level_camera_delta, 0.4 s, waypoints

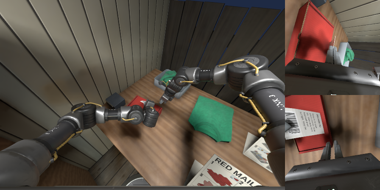R 141 613 495, -25 95 17, 56 0 83, 13. L 21 588 452, -9 54 84, 37 -76 53, 0. Base. Head 0 48. Camera 745, 0 74 67, 100 0 0

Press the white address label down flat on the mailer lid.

R491504504499500499500 L487535484501502499499 B500500500
